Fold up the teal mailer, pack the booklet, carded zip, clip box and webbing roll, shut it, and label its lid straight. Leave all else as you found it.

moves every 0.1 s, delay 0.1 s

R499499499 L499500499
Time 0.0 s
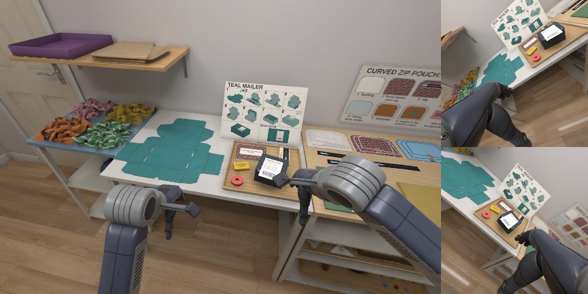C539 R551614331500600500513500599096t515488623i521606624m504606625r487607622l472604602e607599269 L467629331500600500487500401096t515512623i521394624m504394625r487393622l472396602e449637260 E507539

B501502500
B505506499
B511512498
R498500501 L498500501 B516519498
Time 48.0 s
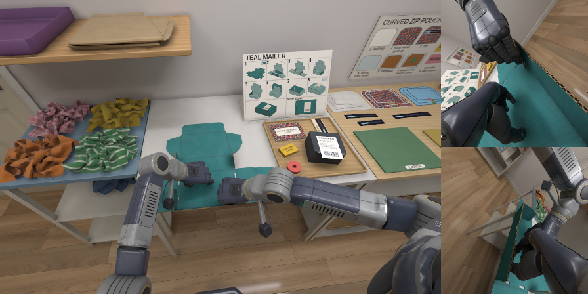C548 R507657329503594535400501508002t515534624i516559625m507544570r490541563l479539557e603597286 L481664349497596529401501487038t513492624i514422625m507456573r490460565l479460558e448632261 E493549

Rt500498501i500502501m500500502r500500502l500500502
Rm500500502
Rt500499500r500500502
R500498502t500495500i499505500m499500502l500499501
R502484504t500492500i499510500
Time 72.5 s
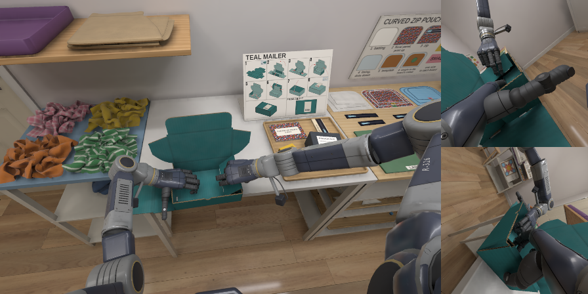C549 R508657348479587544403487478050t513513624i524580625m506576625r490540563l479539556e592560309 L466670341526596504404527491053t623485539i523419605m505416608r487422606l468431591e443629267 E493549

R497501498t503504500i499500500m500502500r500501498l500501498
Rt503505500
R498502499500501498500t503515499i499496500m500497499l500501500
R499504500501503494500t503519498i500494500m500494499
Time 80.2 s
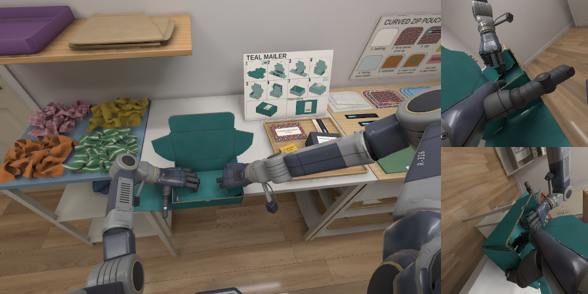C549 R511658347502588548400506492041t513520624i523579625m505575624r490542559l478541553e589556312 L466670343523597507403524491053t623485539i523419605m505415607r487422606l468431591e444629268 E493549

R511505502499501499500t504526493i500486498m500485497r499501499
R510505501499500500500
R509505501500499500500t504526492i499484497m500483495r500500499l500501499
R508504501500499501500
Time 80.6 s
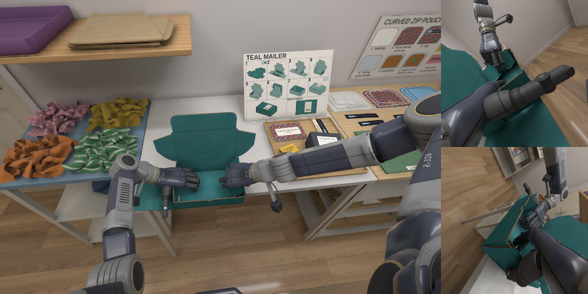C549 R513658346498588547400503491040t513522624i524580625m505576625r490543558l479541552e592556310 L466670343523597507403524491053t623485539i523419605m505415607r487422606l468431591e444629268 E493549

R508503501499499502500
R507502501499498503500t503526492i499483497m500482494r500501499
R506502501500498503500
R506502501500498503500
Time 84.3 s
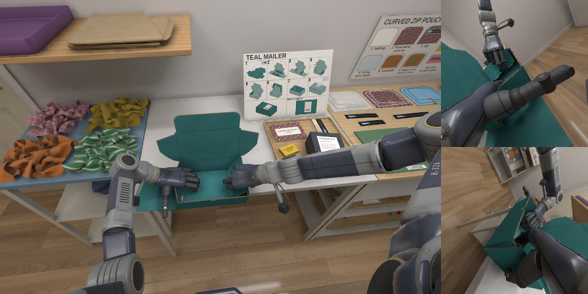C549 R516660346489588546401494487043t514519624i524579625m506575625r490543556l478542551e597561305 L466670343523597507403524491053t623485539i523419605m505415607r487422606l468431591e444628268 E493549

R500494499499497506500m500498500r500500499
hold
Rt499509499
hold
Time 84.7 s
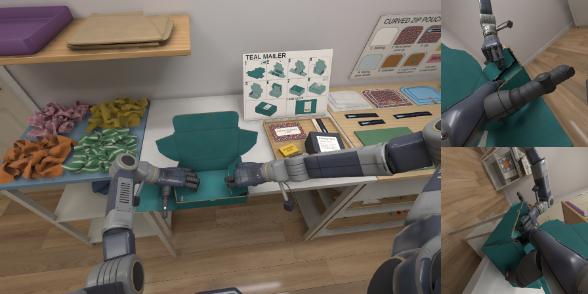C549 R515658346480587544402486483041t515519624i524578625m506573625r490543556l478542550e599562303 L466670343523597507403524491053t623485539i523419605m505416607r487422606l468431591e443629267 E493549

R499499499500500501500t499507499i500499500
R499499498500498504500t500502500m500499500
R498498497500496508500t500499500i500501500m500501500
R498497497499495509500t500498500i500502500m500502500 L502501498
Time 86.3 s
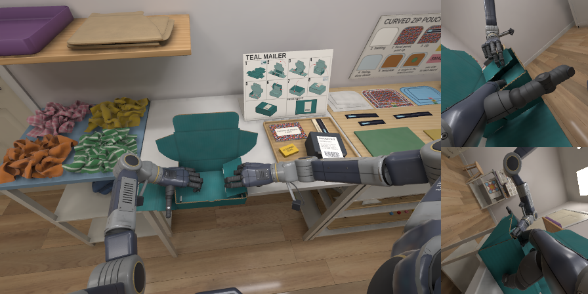C549 R514655344450578537414459471059t515510624i523588625m506580624r490540564l479539558e602571299 L468670343523597507403524491053t623485539i523419605m505416608r487422606l468431591e444629267 E493549

Rt500508500i500496500r500501498l500500498
Ri500496500m500498500r500500497l500500498
Rr500500497l500501498
Rt499505499i500498500
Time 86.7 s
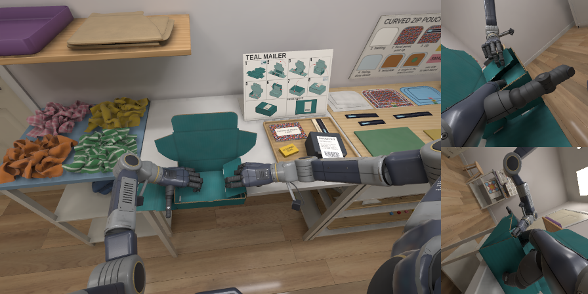C549 R514655344450578537414459471055t516512624i523585625m506578624r490541561l479540555e602571299 L468670343523597507403524491053t623485539i523419605m505416608r487422606l468431591e444629267 E493549

R499500499t499506499i500497500r499500500
Rt499507499r499500501l500499501
R500501500500500499500t499508500i500495500m500498500r500500502l500499502
R501501500500501498500r500500502
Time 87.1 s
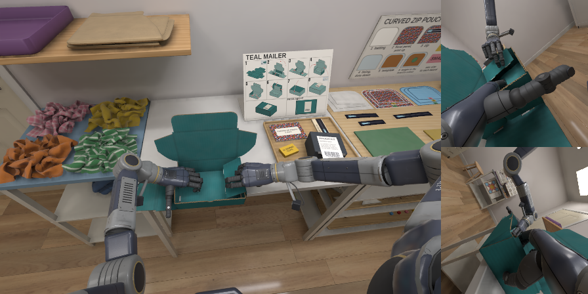C549 R514655344450578537414459471053t515513624i524585625m506578625r490541560l478541554e602571299 L468670343523597507403524491053t623485539i523419605m505416607r487422606l468431591e444629267 E493549

R502501500m500498500
R502501500501501499500t500507499i500495500m500498500r500500501l501500501
R502501500501501498500m500498500
R502501500t500506500i500494500m500497500
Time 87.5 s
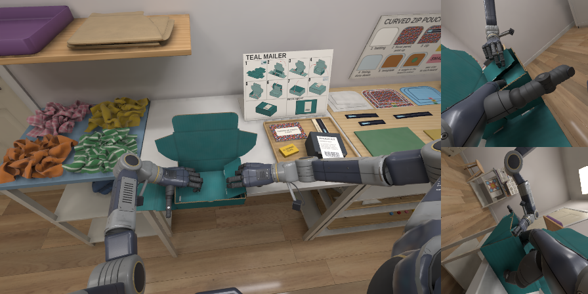C549 R515656344452579538412461472047t515517624i524583625m506576625r490541562l478540556e603571299 L468670343523597507403524491053t623485539i523419605m505416608r487422606l468431591e444629267 E493549

R502502500500501498500t500505500m500497500
R501504500500501497500t500506499i499493499m500496499
R500506500500501497500t501506499m500495499
R499509500500502497500t501506499
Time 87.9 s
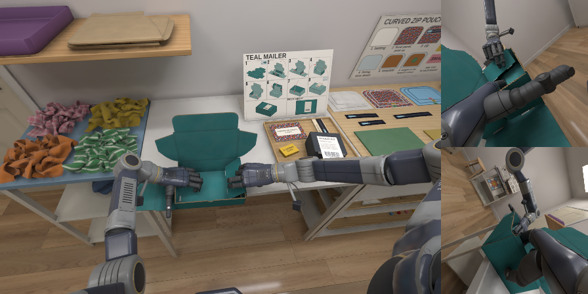C549 R515657345455580539411463473042t515521624i524581625m506574625r490541562l479540556e603570299 L468670343523597507403524491053t623485539i523419605m505416608r487422606l468431591e444629267 E493549

R499511500500502496500i500494500l500500499
R498514500500503494500t501507499i500496500m500497500r500500501
R497517500501504492500r500500501
R497519500501504491500r500499501
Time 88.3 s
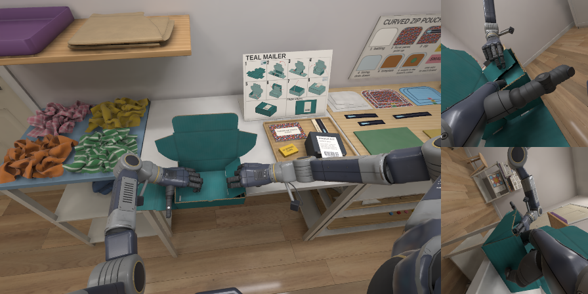C548 R515657346460582541409468475041t515521624i524580625m506574625r490542559l479540555e602569301 L468670344523597507403524491053t623485539i523419605m505416608r487422606l468431591e444629268 E493549

R497521500500504491500 L500501500
R498521499499503493500 L500501500500500500500
hold
hold
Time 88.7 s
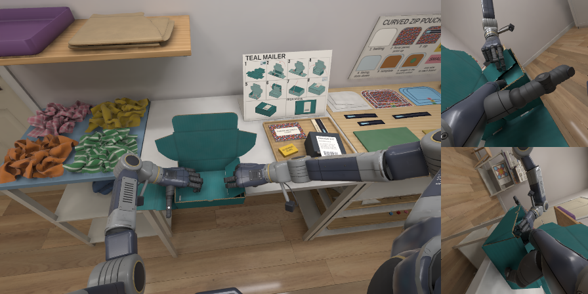C548 R514658347470585543405477480043t515521624i523581625m506576625r489542556l478540555e601567303 L468670344523597507403524491053t623485539i523419605m505416608r487422606l468431591e444629269 E493549

Lt499489505
Lt497483507
Lt493473512
Lt491474513
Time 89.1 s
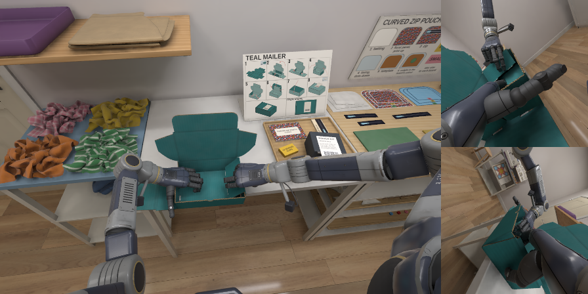C548 R514658346470585543405477480043t515521624i523581625m506576625r489542555l478540555e601567303 L468670344523597507403523491040t622472544i523419605m505416608r487422606l468431591e444629269 E493549

Lt490478511
Lt489479511
Lt489478508
Lt489481507
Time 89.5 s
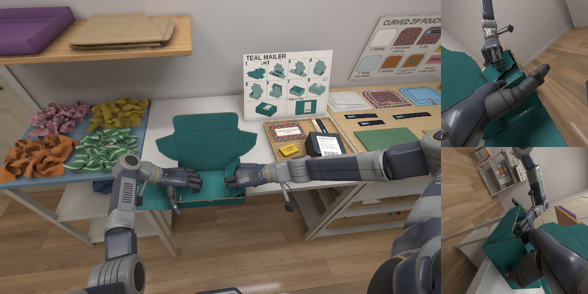C548 R515658347471585543405477480043t515520624i523581625m506576625r489542555l478540555e601567303 L468670344524597506403524493020t615452554i523419605m505416608r487422606l468431591e445629269 E493549

Lt490483506
hold
R500519499500500498500 L504502505
Lt491488507
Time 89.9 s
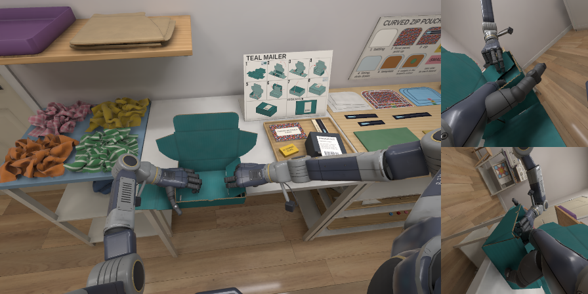C548 R515658347471585544405477480043t515520624i523581625m506576625r489542555l478540555e601567303 L468670343525596506404526494015t613447554i523419605m505416608r487422606l468431591e444629269 E493549

Lt491488508
Rt501506499i500496500m500496499r501499503 Lt491488509
R500519499499499500500t500502500i500499500m500499500r500500502 Lt491489510
R500519499499498501500t500499500i500501500m500501500r500500501
R500518499499498502500t500499500i500502500m500503500
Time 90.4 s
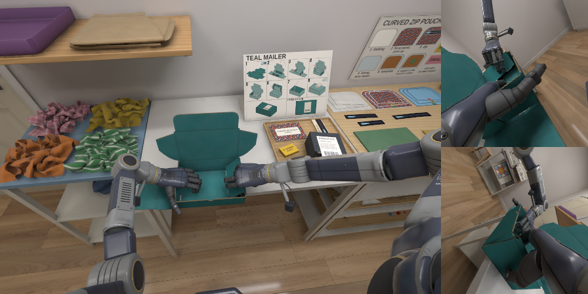C548 R515658347470585544405477480044t515519624i523581625m506575625r489542554l478540555e601567303 L468670343526596506404526494015t613447555i523419605m505416608r487422606l468431591e444628270 E493549

R501517499499498503500t500499500i500503500m500504500 Lt492490508
R502516499499498504500t500499500i500504500m500505500r501500502 Lt493491507
R502516499499499505500t501495500i501506500m500506500r501499507l500500502e498517499
R501515499499499505500t501495500r501498512l501499503e498517499
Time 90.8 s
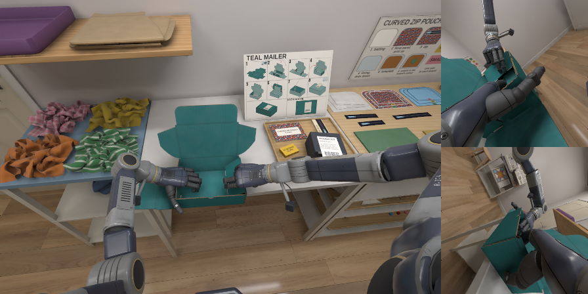C548 R514659346466584542406473477054t514513624i523585625m506580625r489542553l478540555e602569302 L468669344526596507404526494013t610446561i523419605m505416608r487422606l468431591e445628269 E493549

R501515499499498505500t501496500i501501500r501498514 Lt494491503
R500516499l501499502 Lt494491501
R498517499t500500501r501500518l501500502
R496517499r501500518
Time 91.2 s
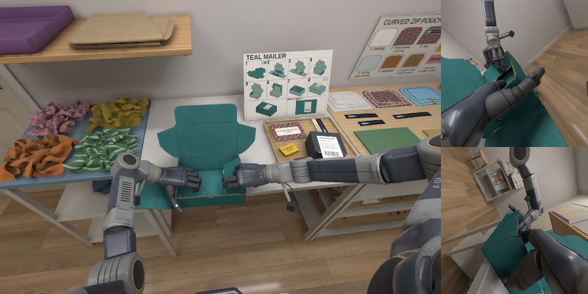C548 R513658346460582542408468475064t515508624i524589625m506584625r489541555l478539558e602570302 L468669344525596507404526494013t609445563i523419605m505416608r487422606l468431591e444628270 E493549

R495517499t500501500i500498501r501501520 Lt495491502
Ri500497501r501502520
Rr501502520
Ri500496500r500503521
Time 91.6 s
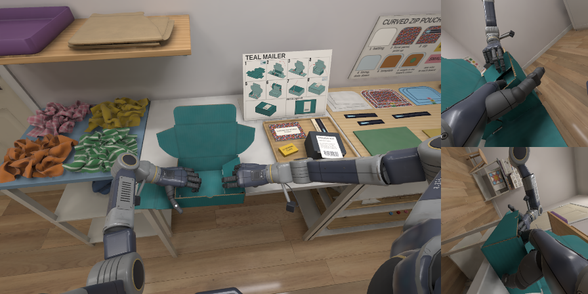C548 R513657346460581543409468476063t515509624i524590626m506584625r490540558l479539560e601571302 L467669344526596507404526494013t609446562i523419605m505416608r487422606l468431591e444628270 E493549

Rr500504521
Ri499496500r499505521
Rr499505521
Ri500496500r499506521
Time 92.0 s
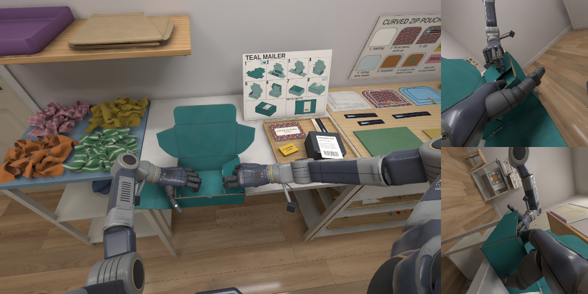C548 R513657347459580543409467476063t515509624i524589625m506584625r491539560l479539560e602571301 L467669344526596507404526494013t610446562i523419605m505416608r487422606l468431591e444628270 E493549

Ri500495500r499506522 L506503501498497501500
Rr498507522 L508503499497497500500
Rr498506521 L509504499497497499500
L510504498497497499500
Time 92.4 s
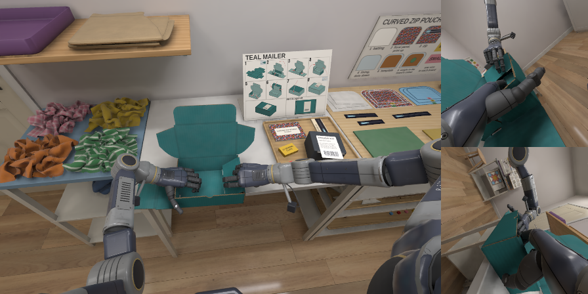C548 R513657346459580543409466476062t515509624i523588625m506584625r491539561l479539560e602571301 L468669343528596506404528494014t609446563i523419605m505416608r487422606l468431591e443628270 E493549

Rr499506521 L510504498497497499500
L510505498497497500500
hold
L507505501498496502500
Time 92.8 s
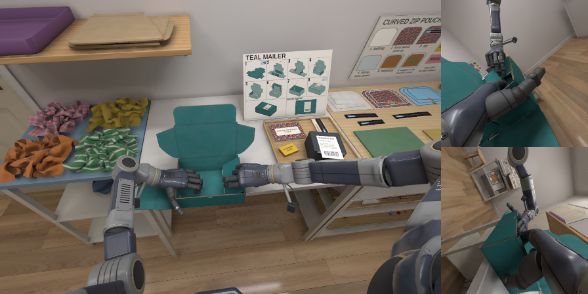C548 R513657347459580543409466476062t515509624i524588625m506584625r491539562l479539560e602571301 L470669342534594504406534494014t610446563i523419605m505416608r487422606l468431591e444629270 E493549

hold
hold
Lt496488500
Lt508508490
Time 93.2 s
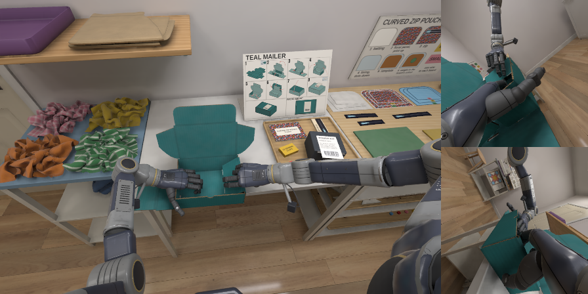C548 R513657347459580543409466476062t515509624i524588625m506584625r491539562l479539560e602571301 L470669342535593505407535494014t610446562i523419605m505416608r487422606l468431591e444629269 E493549

Lt509512489
Lt508518484
L504505501497497504500t505516479
Ri500495500r498506520 Lt503505480
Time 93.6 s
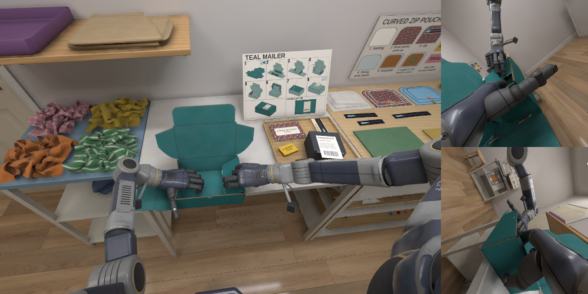C548 R513657346458580543409466476062t515509624i524588625m506584625r491540562l479539560e601571301 L471669342534594505406534493034t621466548i523419605m505416608r487422606l468431591e443629269 E493549

Lt500491491
Lt500494497
Lt500498505
Lt498502512
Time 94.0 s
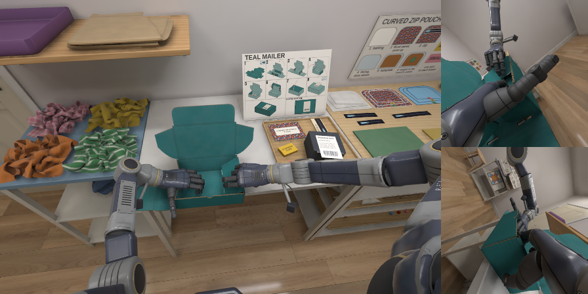C548 R512657347458580543409466476062t515509624i524587625m506584625r488540564l478539560e601571301 L471669342532595505406532492034t623467534i523419605m505416608r487422606l468431591e444629268 E493549

Lt497504517
Rr501505519 Lt496504517
Lt498501512
Ri501497501 L498502501499500501500t500496501
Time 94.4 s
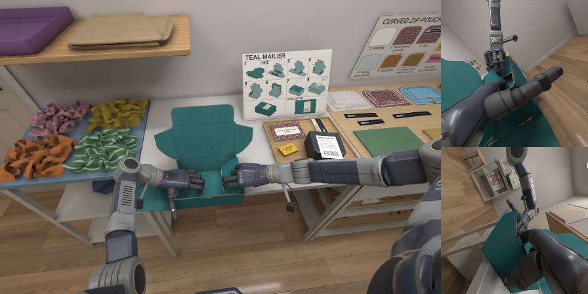C548 R512657347458580543409466476062t515509624i524587625m506584625r489540564l478539560e601571301 L471669342532595505406532492040t620473552i523419605m505416608r487422606l468431591e444629268 E493549

L494496501500501504500t502490489
Rr499504518 L492491504501501507500t501488485
Ri500496500r499504517 L493492510500500506500t499486482
L495497515499499504500t497487483
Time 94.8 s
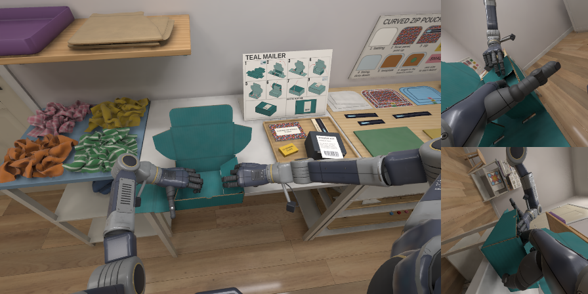C548 R512657346458580543409466476062t515509624i525588626m506584625r490541565l479539560e601571301 L469667342526596506404526494033t622466541i523419605m505416608r487422606l468431591e444629268 E493549

Ri499496500 L495500517499499503500t498490491
L494503515499500503500t499496502
Rr500503517 L495507509t502507508
L498510502t503518508
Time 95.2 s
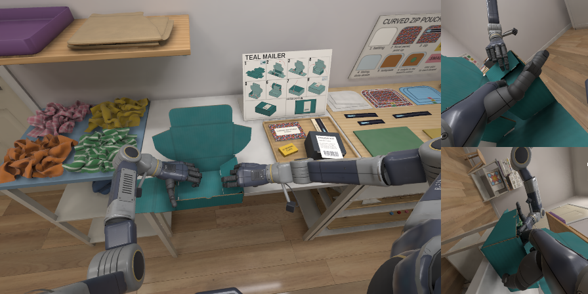C548 R512657346458580543409466476062t515509624i524588626m506584625r490541565l479539560e601571301 L467667348522597505403522493022t620455531i523419605m505416608r487422606l468431591e443626274 E493549

Ri500496499r499503516 L499510498t503529507
Rr499502516 L499509496t500531510
L499507495t499520506
Rr500502515 L500508495t500504502
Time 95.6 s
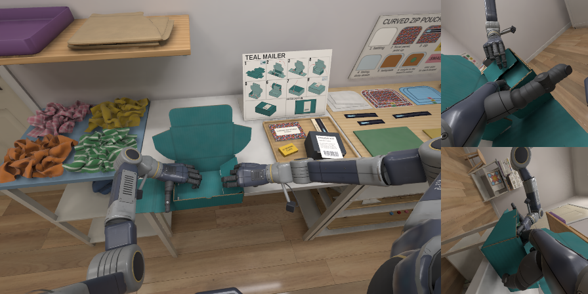C548 R512657346458580543409466475062t515509624i524587625m506584625r490541565l479539560e601571301 L467669347521598505403522493054t623487541i523419605m505416608r487422606l468431591e443626273 E493549

L500510496t501495499
Rr500501515 L499511497t501494498
hold
Ri499497501r499501514 L499510498t500499499
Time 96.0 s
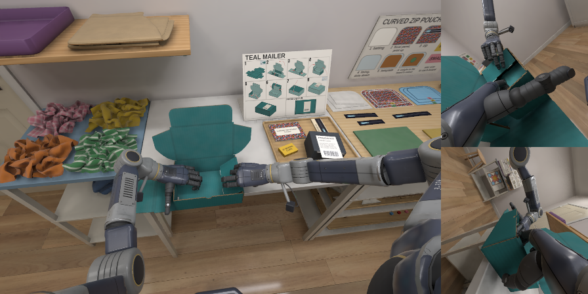C548 R512657347459580543409466476062t515509624i524587625m506584625r490541565l479539560e601571301 L467670346521598507403521494053t623485540i523419605m505416607r487422606l468431591e443627272 E493549

Rr499500514
Ri500498501
hold
Rr501500514
Rt500506500i500501500m500495500r501500506
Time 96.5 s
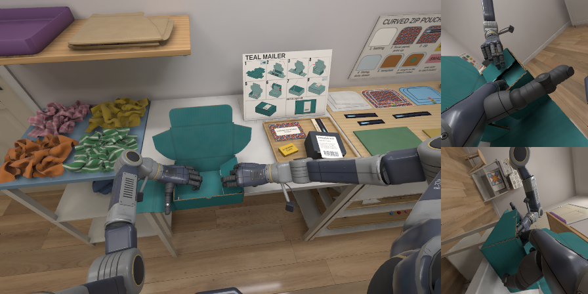C548 R512657347459580543409466475061t515509624i523587626m506584625r489540565l479539560e601571302 L467670347521598507403521494052t623484539i523419605m505416607r487422606l468431591e443627272 E493549

R496521499497498498500r500500503
R497521499498497497500i500502499m500495500r500501502
R498520498498497497500t500499500m500495500
R500518498498498497500t500507500i500498500m500497500
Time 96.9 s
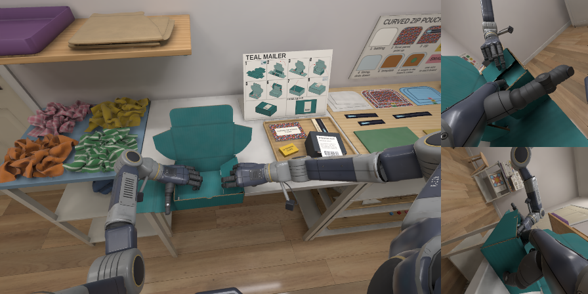C548 R512657346459581541409468473056t515513624i523588625m506579625r489542560l479539559e600570303 L467670346521598507403522494053t623484539i523419605m505415607r487422606l468431591e444627272 E493549

R501518498499500496500r501498505l500500499
R501518498499502495500t500508499i500496500m501497499l500501498
R501518498499502495500t500508499i500497500r501498504
R502517498499503495500i500497500
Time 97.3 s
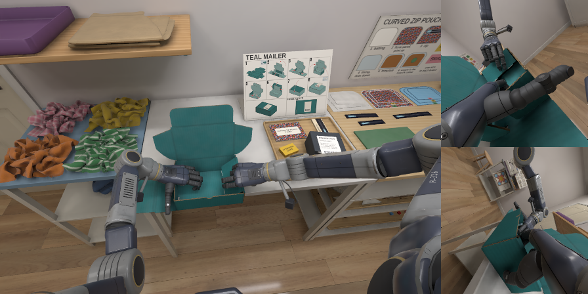C548 R512658346465584541407474474051t515515624i523586625m506577625r489542558l478539558e599567305 L468670346521597507403522494053t623484539i523419605m505415607r487422606l468431591e444627271 E493549

R502517498500504495500t500507499m500497500l501500499
R503516498500504494500t500507499i500498500m500496500
R504515498500504494500i500498500
R504515498500504494500t500506500i500497500
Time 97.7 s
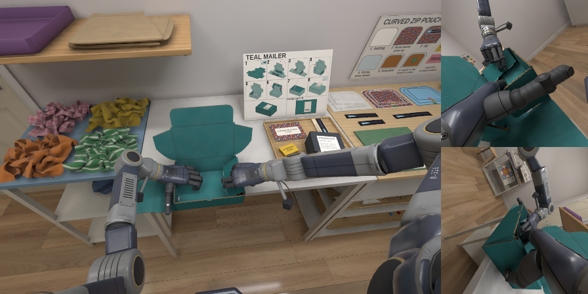C548 R513658347474586543404482478046t515519624i523584625m507577625r489542557l478540557e598564306 L468670346521597507403522494053t623484539i523419605m505415607r487422606l468431591e444627271 E493549

R504514498500504494500
R504513498500504494500
R504512498500504493500
R504511499501504493500m500495500r501499506
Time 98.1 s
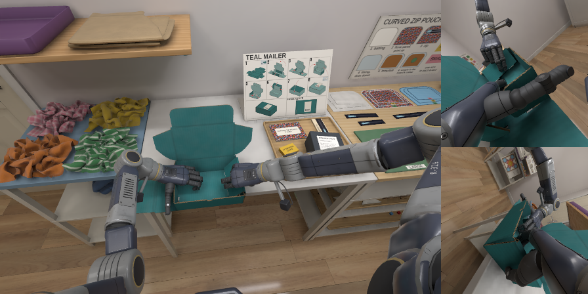C548 R514658347484588545402491483042t515523624i523583625m506577625r489542557l478540557e596561307 L468670346521597507403522494053t623484539i523419604m505415607r487422606l468431591e444627271 E493549

R505509499501504493500
R506508500501504493500
R506507500501504493500m500495499
R506507501501504494500
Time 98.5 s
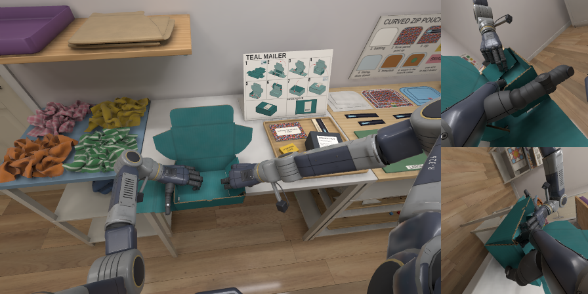C548 R515658346494588547401500487042t515524624i523583625m506578625r490541559l479540557e594557309 L468670346521597507403522494053t623484539i523419604m505415607r487422606l468431591e444627271 E493549

R506507501500503496500
hold
hold
hold
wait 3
